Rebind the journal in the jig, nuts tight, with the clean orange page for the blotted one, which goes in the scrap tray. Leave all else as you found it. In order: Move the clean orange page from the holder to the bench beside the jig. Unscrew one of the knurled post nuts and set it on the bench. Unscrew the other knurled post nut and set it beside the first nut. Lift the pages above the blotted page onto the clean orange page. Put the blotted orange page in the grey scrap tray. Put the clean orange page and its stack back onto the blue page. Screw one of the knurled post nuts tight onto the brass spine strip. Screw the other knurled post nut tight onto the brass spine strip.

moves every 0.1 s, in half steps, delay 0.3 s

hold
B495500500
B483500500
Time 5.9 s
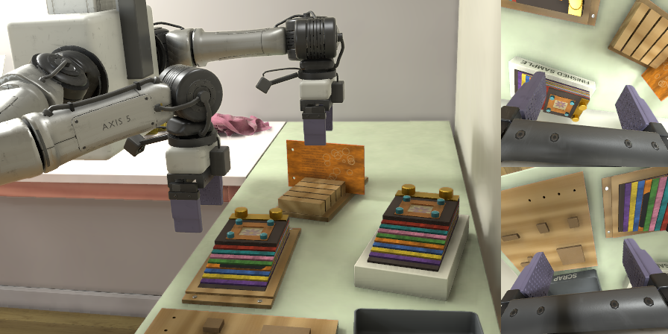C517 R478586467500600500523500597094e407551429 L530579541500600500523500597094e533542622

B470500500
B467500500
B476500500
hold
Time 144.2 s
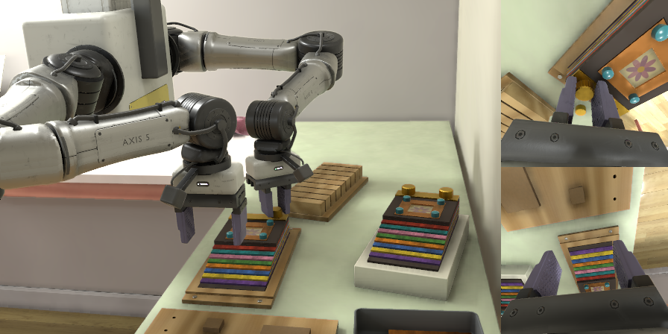C517 R482597470500600500403500523070e413549427 L507615538500600500406500465024e538552612

L500500500500476500500
L500500500500420500500e500502500
L500500500500388500500
L500500500500382500500
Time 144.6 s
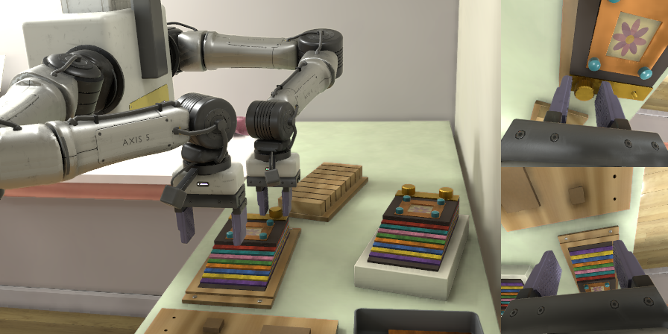C517 R482597470500600500403500523070e413549427 L507615538500600500402500521033e538551612

L500500500500382500500
L500500500500382500500
L500500500500382500500
L500500500500382500500e499512502
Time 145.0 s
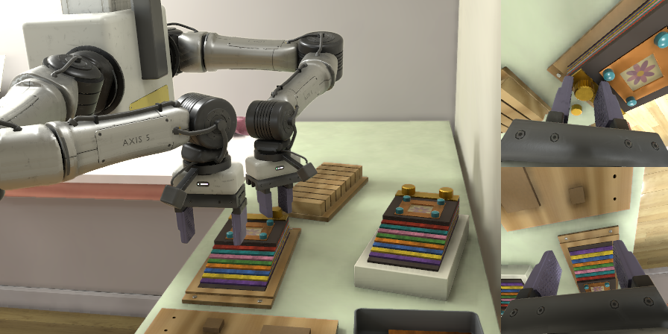C517 R482597470500600500403500523070e413549427 L507615538500600500415500447031e538552612

L500500500500382500500
L500500500500382500500
L500500500500382500500
L500500500500384500500e499512502
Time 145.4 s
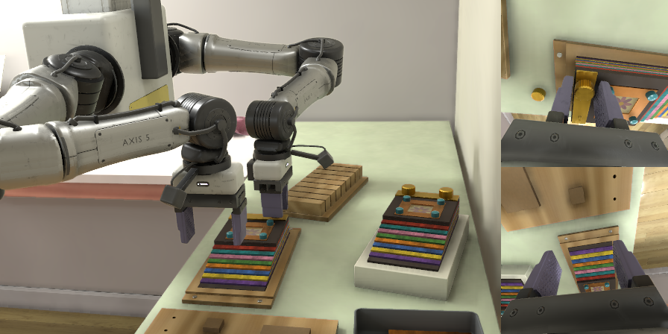C517 R482597470500600500403500523070e413549427 L507615538500600500482500402031e538555613

L500500500500384500500
L502500501500382500500
L500500500500382500500
L500500500500382500500
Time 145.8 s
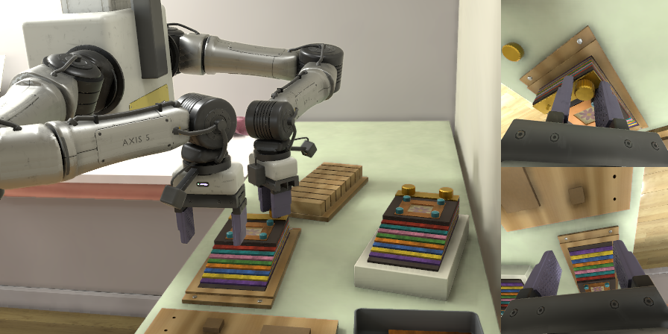C517 R482597470500600500403500523070e413549427 L507615538500600500560500420031e538559613

L500500500500382500500e498518503
L500500500500382500500
L500500500500384500500
L498500499500384500500
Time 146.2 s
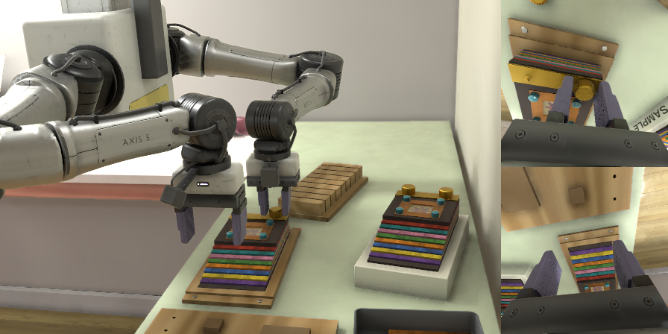C517 R482597470500600500403500523070e413549427 L507615538500600500600500492031e537563614

L500500500500382500500
L500500500500382500500e495522504
L500500500500382500500
L500500500500382500500
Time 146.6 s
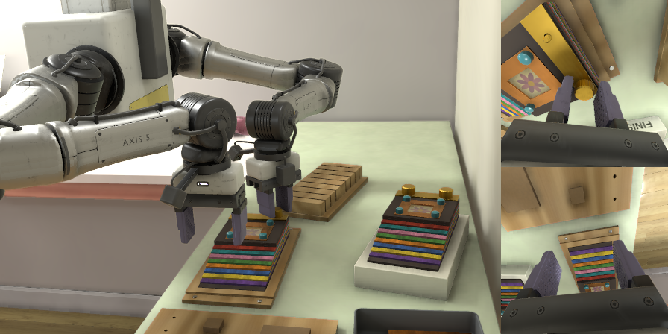C517 R482597470500600500403500523070e413549427 L507615538500600500574500568031e537567615

L500500500500382500500
L500500500500382500500e492526502
L500500500500382500500
L500500500498388499469
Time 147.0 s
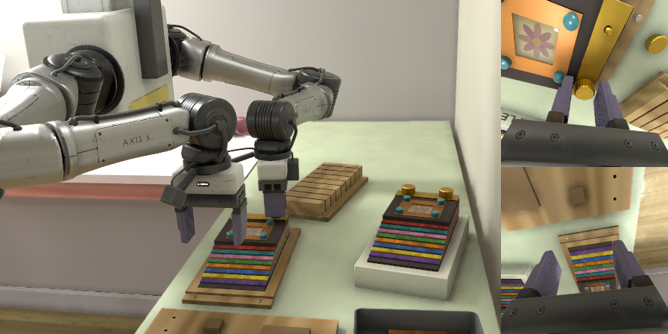C517 R482597470500600500403500523070e413549427 L507615538500600500499500600031e535573615

L498502499500416500500
L500500500500450500500
L500500500501478498500
hold
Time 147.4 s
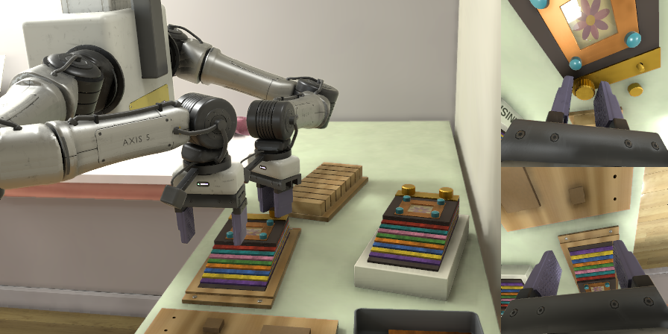C517 R482597470500600500403500523070e413549427 L507615538500600500427500569031e533579615

L500500500500500500500
hold
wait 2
L500500500500546500500
L500500500500592500500e513468502
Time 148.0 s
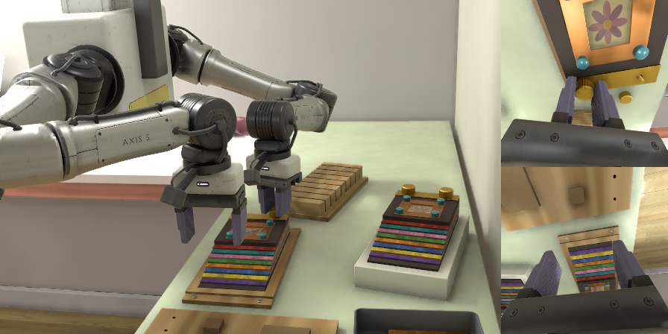C517 R482597470500600500403500523070e413549427 L507615538500600500418500557024e532581615

L500500500500616500500
L500500500500618500500
L500500500500618500500
L500500500500618500500
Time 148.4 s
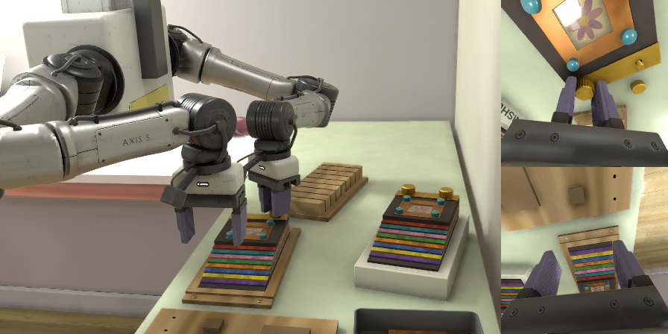C517 R482597470500600500403500523070e413549427 L507615538500600500447500585024e533578615

L500500500500618500500
L500500500500618500500e508468498
L500500500500618500500
L500500500500618500500
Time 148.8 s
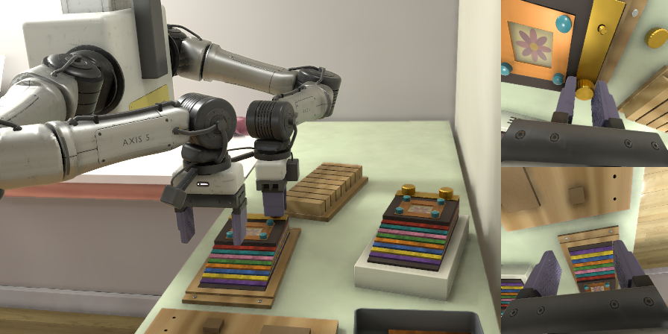C517 R482597470500600500403500523070e413549427 L507615538500600500528500596024e535572615

L500500500500618500500
L500500500500618500500
L500500500500618500500
L500500500500618500500e503476495
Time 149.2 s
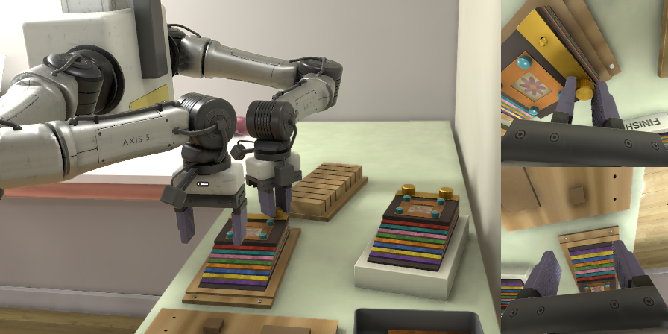C517 R482597470500600500403500523070e413549427 L507615538500600500590500544024e537566615

L500500500500618500500
L500500500500616500500
L500500500500616500500
L500500500500618500500e502476494
